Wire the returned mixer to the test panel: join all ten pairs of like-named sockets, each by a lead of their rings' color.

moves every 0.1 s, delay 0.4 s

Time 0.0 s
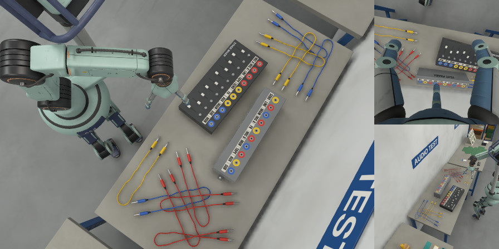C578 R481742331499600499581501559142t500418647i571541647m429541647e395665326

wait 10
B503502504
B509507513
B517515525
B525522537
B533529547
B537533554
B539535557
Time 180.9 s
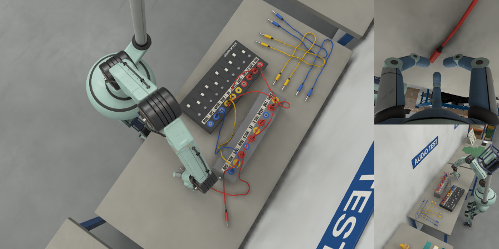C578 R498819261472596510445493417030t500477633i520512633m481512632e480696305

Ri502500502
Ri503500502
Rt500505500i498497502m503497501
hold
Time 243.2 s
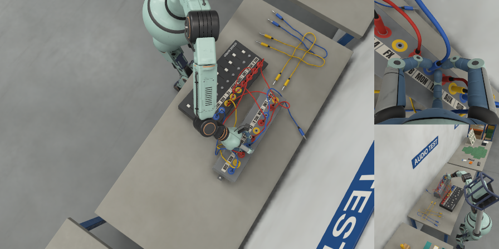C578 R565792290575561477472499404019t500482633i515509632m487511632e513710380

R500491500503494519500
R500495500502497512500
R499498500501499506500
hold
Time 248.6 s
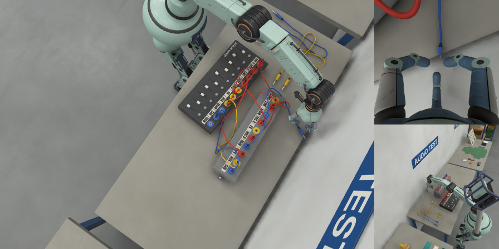C578 R628802318511596476599488500031t500477633i520512632m480512633e561730395

hold
hold
hold
hold
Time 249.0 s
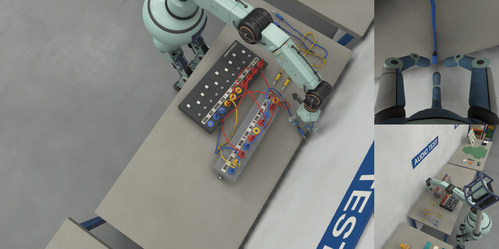C578 R631811319511596474599490506031t500477633i520512632m480512633e563736396

R502509499501497500500
R504518499502495500500
R504523499501495500500
R502523499501496500500
R501519499
R501515499
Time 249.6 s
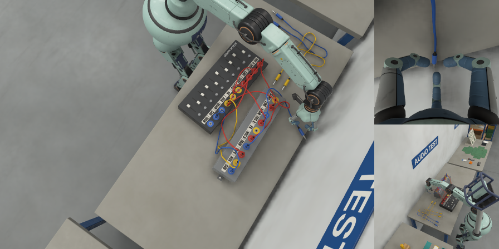C578 R631812319512596475599490508031t500477633i520512632m480512633e563737396

R501508500
hold
hold
hold
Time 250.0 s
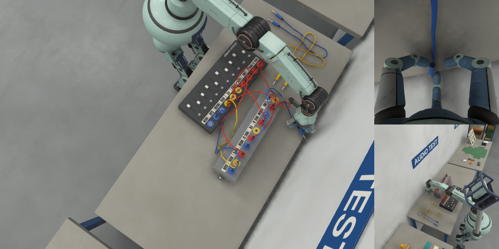C578 R632822319513597478599490513031t500477633i520512632m480512633e564747394

R497501497499503500500t500504500i496498500m504497500
R494502494498506499500
R493501493499508499500t500504500i496498500
R493501492499508500500t500501499i498498499m503498498
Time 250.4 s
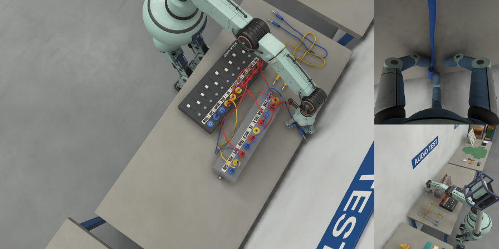C578 R632824319513597478599490513031t500477633i520512632m480512633e564749394

R493502492499508500500t500506496i491495495m509495494
R493501492498507499500t500510493i487492490m515492489
R494500492498507500500t500510495i488493492m512493492
R495499492498507500500t500496504i506503505m492503505
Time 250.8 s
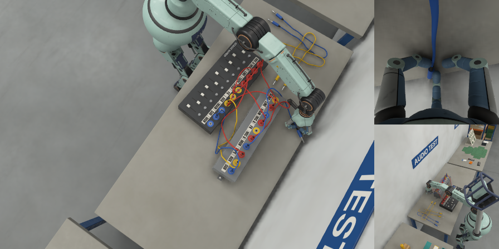C578 R630824317512596475599489506023t500481633i517510632m484509633e564747394

R495501492499507500500t500493506i510505508m489505507
R495499492499507500500t500493505i511506507m489504506
Rt500497502i504502503m495502503
Ri502501501
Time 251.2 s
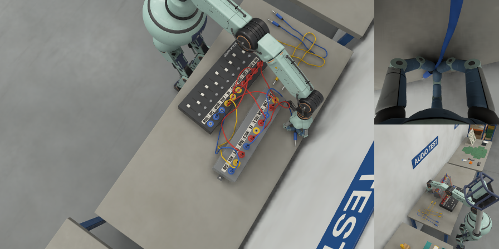C578 R627824313510595472599488495003t500488628i507504626m494505626e563748393

R500502499m501500500
hold
Rt500501500i500501501m501499499
Rt500501499
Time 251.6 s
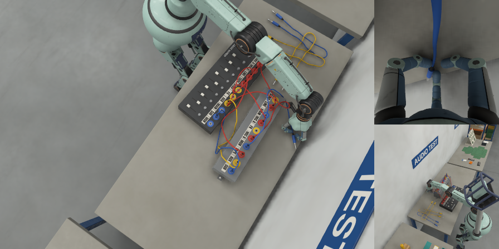C578 R626824311507595470598488486022t500481634i516509633m484509633e563752392

hold
hold
hold
Rt500501500
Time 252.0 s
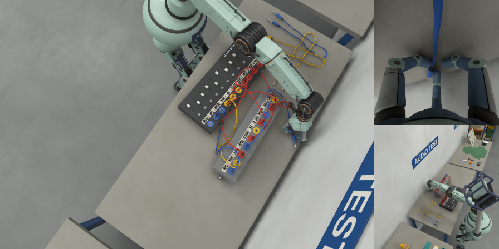C578 R626824310507595470598488486021t500481634i516509632m484509633e562752392

R500502499499499500500
R499501495499497499500
R498501491498496499500
R498501490498496500500
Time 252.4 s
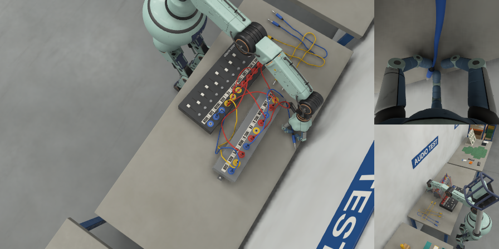C578 R626824310507595470598488486020t500482633i515509632m484509633e562752392

R498501491498496500500
R498501491497495499500i501500501
R498501490497495499500
R498501490498496499500
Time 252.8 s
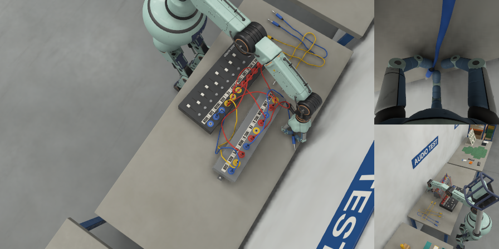C578 R625824308509594468599487490020t500482633i515509632m484509633e562751392

R498501492499497500500
R499502496499498500500i502499501
hold
hold
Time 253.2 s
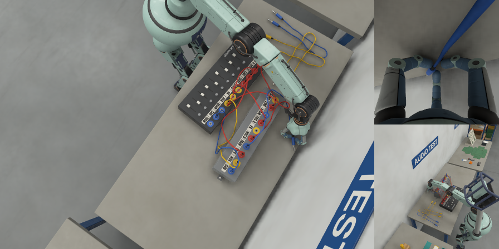C578 R624824304512593466599486497020t500482633i515510633m484509633e560752390

Rt500499500
hold
Rt500502500i500498501m502499500
Rt500505500i496497501m505498500
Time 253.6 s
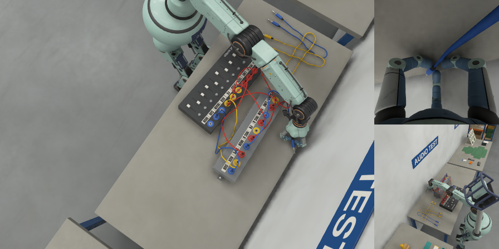C578 R624824302514593465599485500020t500482633i515509632m484509633e559753390

Rt500501500i496497500
Ri496498500m500499499
Rt500498499i496497500m499499499
Rt500499500i496498500
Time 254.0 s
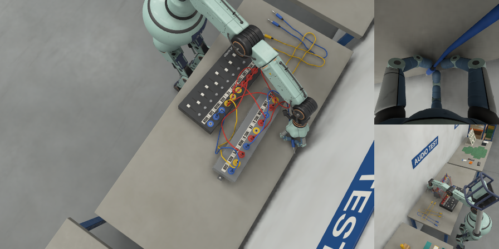C578 R624824302514593465599485500020t500482633i515509632m485509633e559753390

Ri496498500
Ri496498500
Ri500500499m501499499
Rt500504498i496497496m506496496
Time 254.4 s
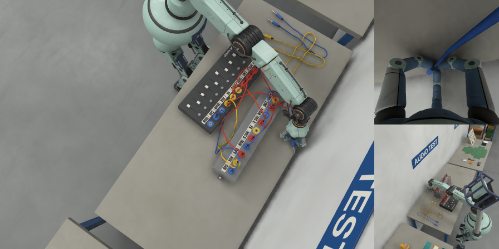C578 R624824302514593465599485500014t500483632i510506632m486509633e560753390

Rt500508496i492495493m510494493
Rt500509495i490494492m511493492
Rt500506497i494496496m506495496
Rt500506497
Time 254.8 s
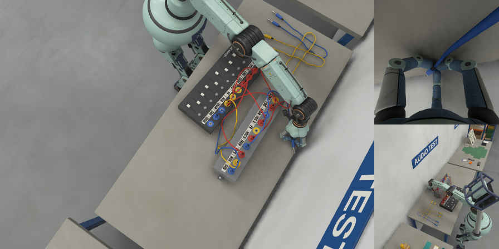C578 R624824302514593465599485500011t500483632i506504632m486509633e560753390

hold
Rm506495497
hold
hold
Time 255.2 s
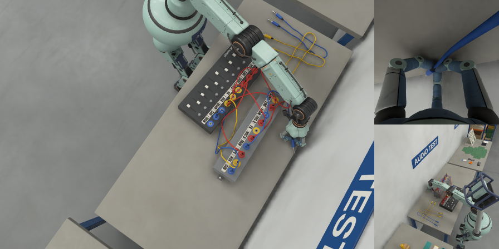C578 R624824302514593465599485500005t500485632i503502630m491507630e560753390

R502499507502505500500
R503497515504510501500
R504496520506513501500
R504497521506513501500
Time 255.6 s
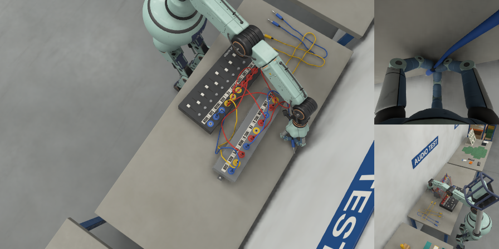C578 R624824302514593465599485500005t500485632i503502630m491507630e560753390

R503500522505511501500
R503501520504508501500
R503501517503505501500
R502503513
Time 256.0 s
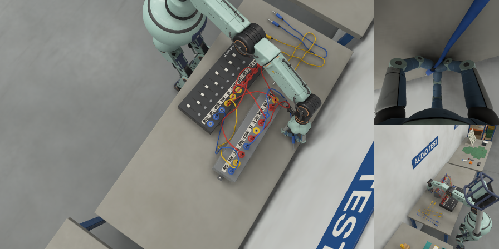C578 R625823308509594468598486487005t500485632i503502630m491507631e562753391

R501501508500500500500
hold
hold
hold
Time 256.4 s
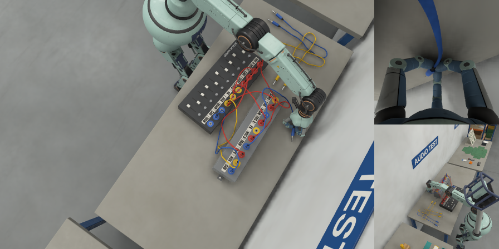C578 R626823316504596473596489474005t500485632i504502631m491507631e564747394

hold
Rt500507496i494496495
Rt500504498i499499498m502497498
Rt500497500i509505501m494501501
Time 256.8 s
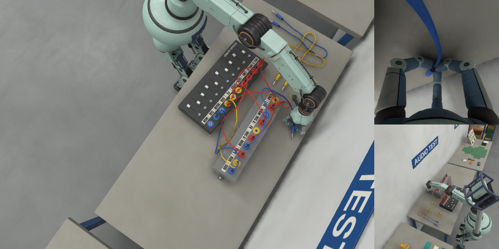C578 R627823318504596473596489474005t500485632i504502631m491507631e564743395

Rt500493501i515508502m489504502
Rt500492500i516509502m489504502
Ri510505501m492504501
Rt500498500m497502501
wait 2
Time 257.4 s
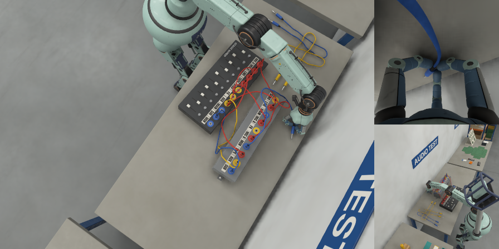C578 R626823318504596473596489474015t500481633i511506631m487508631e564743395

R500499500
hold
R500499500
R500497500m500500499
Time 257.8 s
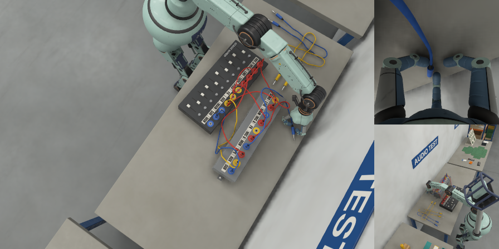C578 R626823318504596473596489474031t500476633i520511632m480512633e564743395

R500491499498498500500
R499484497496496499500
R499479492495495499500
R499480488495495500500
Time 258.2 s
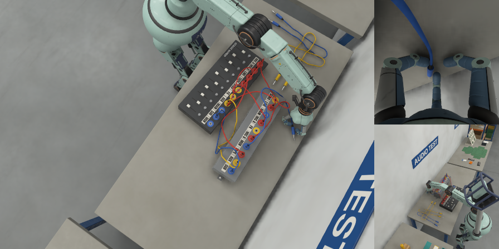C578 R626823318504596473596489474031t500476633i520511632m480512633e564743395

R500486487496496500500
R501491489
R501496494500500500500
hold
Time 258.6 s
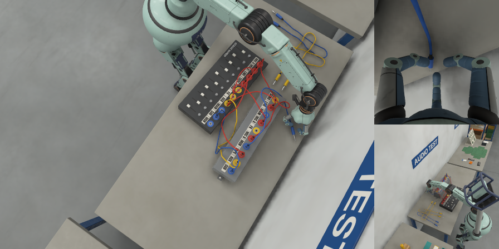C578 R626817316506595468597487479031t500476633i520511632m480512632e563736396

hold
hold
R499508500501495501500
R498516500502491502500
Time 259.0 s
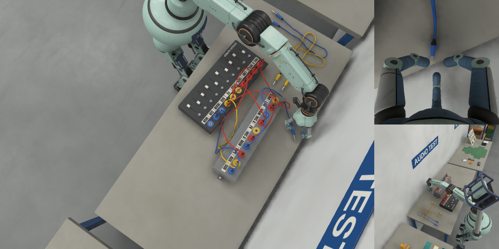C578 R627813312507594466598486483031t500476633i520511632m480512632e563738395

R498521500502490502500
R499521500501492502500
R499518500501496501500
R500513500
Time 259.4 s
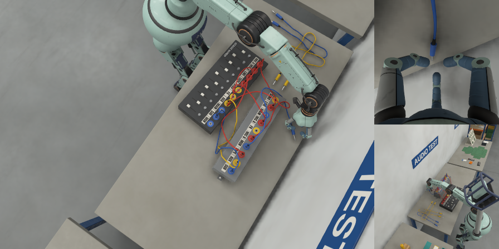C578 R627814312508594467598487485031t500476633i520511632m480512632e563739395

R500507500
hold
hold
R499502499t500505500i497498502m504498501
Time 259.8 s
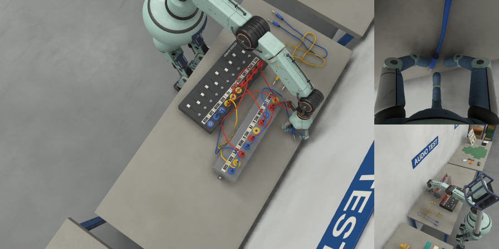C578 R626822312509595470599490496031t500476633i520511632m480512632e563744393

R499503499
R500504499t500505500i497498501m504497500
Rt500504500i497498501m505497499
R500504500t500498500i497498501m505497499
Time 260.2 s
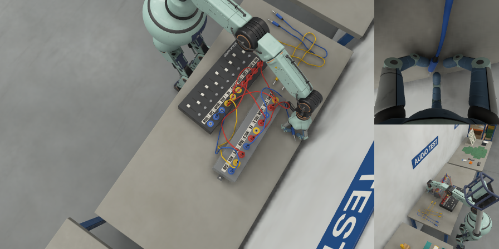C578 R626824312509595470599489496031t500476633i519511631m480512632e563745393

Ri502500501
Rm504496499
Rm504497500
Rt500502500i499499500m503497498
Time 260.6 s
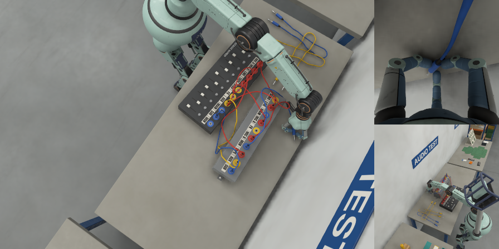C578 R626824312509595470599489496020t500482633i515509631m484510633e563746393

Rt500508497i491494495m509493492
Rt500514492i484490488m516490485
Rt500514491i484490487m517488484
Rt500515491i488490490m512488488
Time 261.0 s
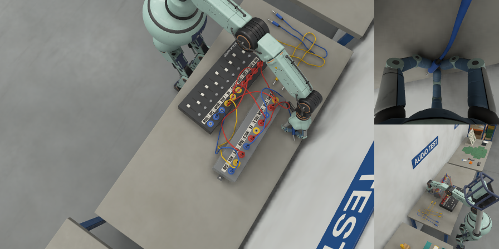C578 R626824312509595470599489496017t500481631i513508631m488508633e563746393

Rt500515492m510488489
hold
Rt500514492i488489489m510487489
hold
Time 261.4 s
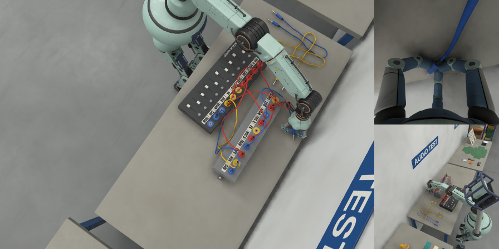C578 R626825312509595470599490496008t500483630i508507628m495507629e563746393

R502499502501500500500
R507490511504500498500
R512478522507501496500t500513492i490490491m506488491
R513465533511503494500t500511494i492491493m504489494
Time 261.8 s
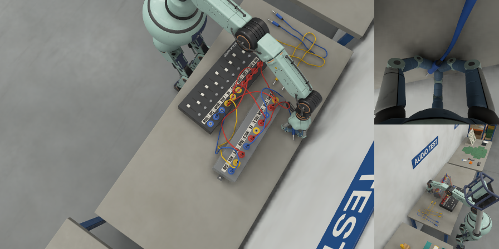C578 R626825312509595470599490496008t500483630i508507629m495507630e563746393

R511457539514504493500
R503449536515505492500t500513492i491490491m505487492
R493444531515506492500t500515490i489489489m507486490
R482442525515507492500t500516489i488488488m508486489
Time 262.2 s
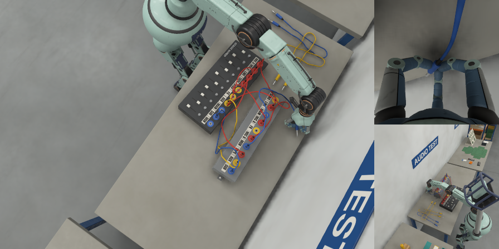C578 R629818319512597477599486494008t500483631i508506629m495507630e563741394

R473443520515508493500
R465446516514509493500t500515490
R459450513514510493500
R452455511515512493500
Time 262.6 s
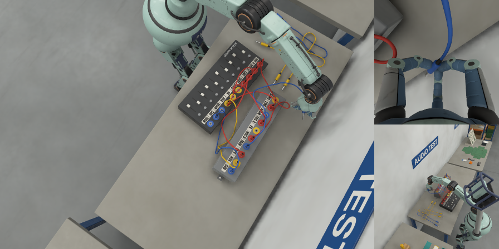C578 R629796334522597496596477482008t500483631i508506629m495507630e559720399

R446461509515514494500i489488488m507485489
R442468506515515494500
R438474503516517492500
R436481500516519491500t500516489m506485490
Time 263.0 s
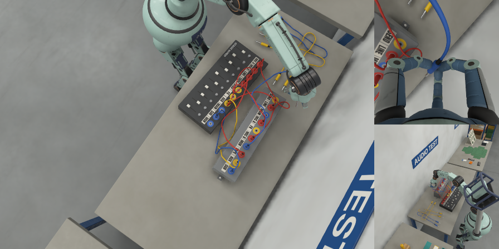C578 R614773341533594511589473463008t500483631i508506629m495507630e545699403

R434488496517520491500
R435496490517521490500
R435505483517523488500
R439513476516522487500t500514491i492489492m502486494
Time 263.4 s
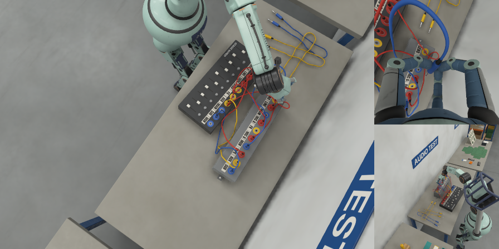C578 R589760344548585522573475437008t500483631i508506629m495507630e529685407

R442519471515521486500t500512492i495491494m499487496
R447525469513520485500
R450530469512519485500t500513491i495490494m499488496
R453536471510517486500t500515490i495490493m500488495
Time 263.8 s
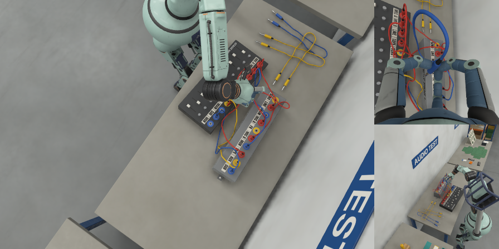C578 R562759338569569521544484411008t500483631i508506629m495507630e514681406

R458542475508514488500i494489493m501488495
R470547483505510491500t500516489i492488491m503486493
R482548490503507495500t500517488i490487489m505485491
R492541496501504498500t500516488i491488489
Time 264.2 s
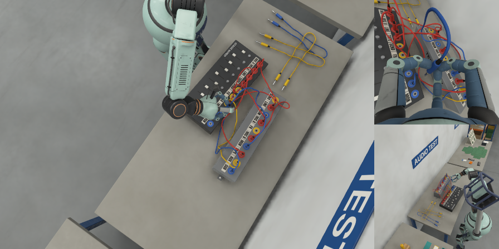C578 R539770324587548510514497401008t500482631i508506630m494506631e500691392

R497529500t500515489i493488491m502487493
R499514501t500513491i495489493m500488495
R500504500t500512492i497490494m499489497
Rt500513492
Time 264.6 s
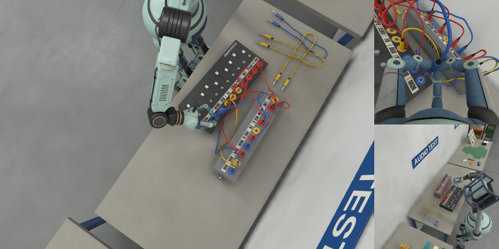C578 R528790317593537501500504400008t500482631i507506629m494506631e489708380

Rt500515490i497489494
hold
hold
hold
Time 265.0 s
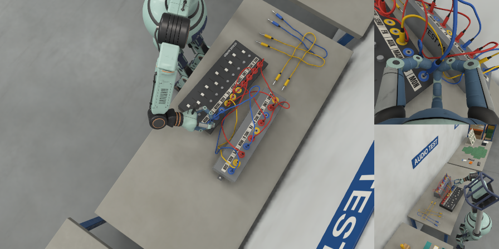C578 R528795317593537501499503400008t500482631i507506629m494506631e488713377

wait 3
R500501500500500499500
R500502501497500496500
R500504501495500495500
R501505501
R501505500499500499500
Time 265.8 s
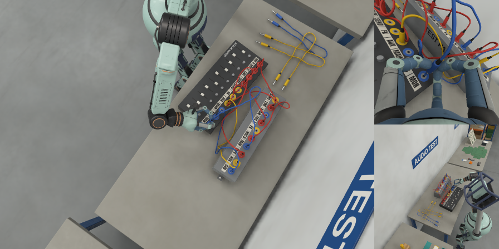C578 R528795317593537501499503400008t500482631i507506629m494506631e488712377

R500505500
R500505500
R500505500
R500505500
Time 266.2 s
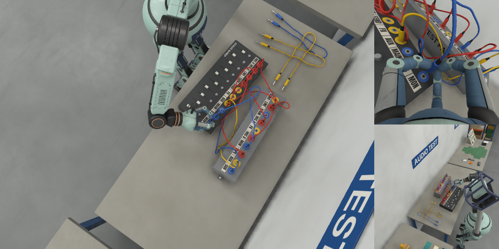C578 R528797318594533499499499400008t500482631i507506629m494506631e488715376

R500505500
R500505500
hold
R500501500
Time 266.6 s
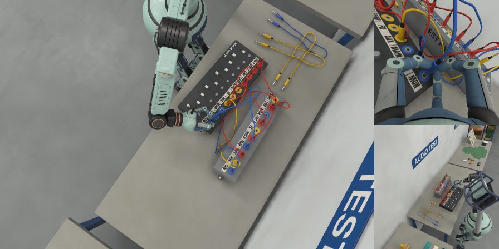C578 R528799318595532499499499400008t500482631i507506629m494506631e488716376

hold
hold
R500500500500500510500t500518487i495488493m502488495
R501501500501500520500t500519485i493487491m504487493
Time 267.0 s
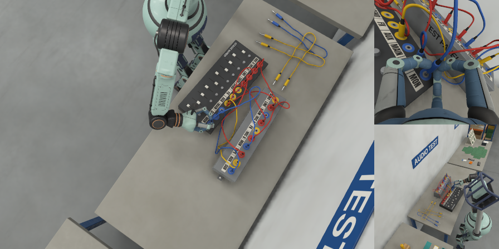C578 R528801317595532499499499400008t500482631i507506629m494506631e487717375

R501503500501500524500t500521484i491486489m506486491
R500506500501500525500t500520485i492487490m505486491
R499510499501500523500i490486488m506485490
R500516499500500519500t500520484i487484485m508483487
R502518500500500512500t500521482i485483482m511482484
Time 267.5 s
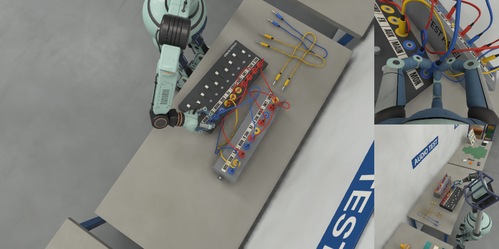C578 R528801318589546499500499400008t500482631i507506629m494506631e490712378

R503519500m509482486
R502516499t500520487i480489480m518486478
R502511500
hold
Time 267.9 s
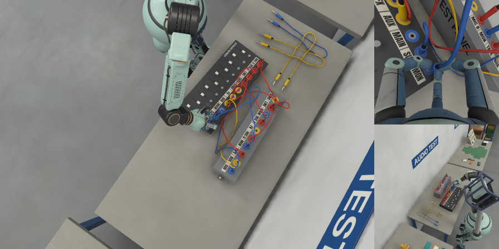C578 R528805318570571499500499400007t500482631i508505630m495506631e497704382

hold
R501505499t500515491i484491486m513489485
R500501500t500505497i494496496m505496495
R500500500t500499500i501500500m499500500
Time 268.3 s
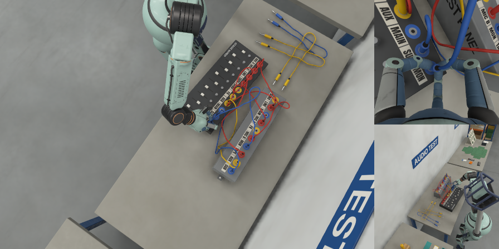C578 R528808318567575499500499400007t500483630i508505629m497506630e498704382

R499498500t500497500i503501500m497501500
R493484499t500495500i504502500m496502500
R486467499t500492502i510505502m486506501
R483452504500498502500t500493502i510505502m487504502
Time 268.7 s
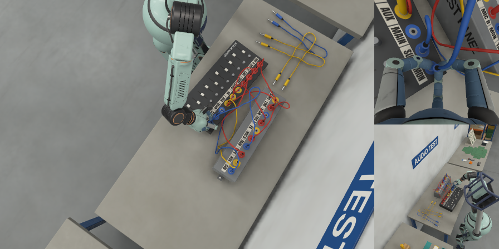C578 R528808318566575500500499400008t500482630i508506629m496507630e498703382

R489445510500495505500t500499501i507503502
R508447518501492510500t500503500
R530456526501489515500m498500501
R546469530500487517500t500502501
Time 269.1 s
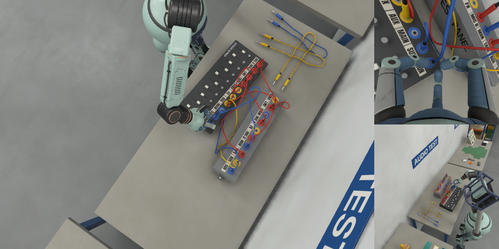C578 R524798318566575500500499400024t500475631i515509631m487511631e497700385

R555480532498486518500
R557488533496485518500
R557491533495485517500
R558493534493484515500
